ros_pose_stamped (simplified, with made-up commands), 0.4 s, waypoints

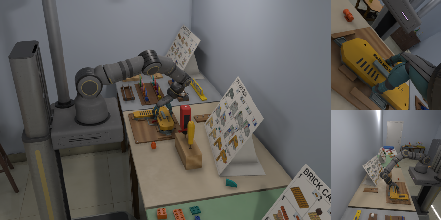R 404 199 44, -2 1 -100, -100 -3 2, 69, tips 12 -2 104, 20 81 107, 5 78 105. Base. Camera 91 -1343 901, 18 87 -46, 98 -21 -1
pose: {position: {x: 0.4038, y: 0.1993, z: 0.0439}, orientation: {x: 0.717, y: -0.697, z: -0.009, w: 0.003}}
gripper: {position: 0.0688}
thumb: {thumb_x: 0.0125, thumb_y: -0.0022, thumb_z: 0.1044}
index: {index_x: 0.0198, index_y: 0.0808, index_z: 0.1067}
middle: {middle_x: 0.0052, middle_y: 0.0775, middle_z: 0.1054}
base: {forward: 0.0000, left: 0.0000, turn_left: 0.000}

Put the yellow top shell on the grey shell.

pose: {position: {x: 0.4034, y: 0.1973, z: 0.0459}, orientation: {x: 0.714, y: -0.700, z: -0.010, w: 0.007}}
gripper: {position: 0.0537}
thumb: {thumb_x: 0.0127, thumb_y: 0.0097, thumb_z: 0.1063}
index: {index_x: 0.0197, index_y: 0.0794, index_z: 0.1067}
middle: {middle_x: 0.0052, middle_y: 0.0697, middle_z: 0.1050}
base: {forward: 0.0000, left: 0.0002, turn_left: 0.000}
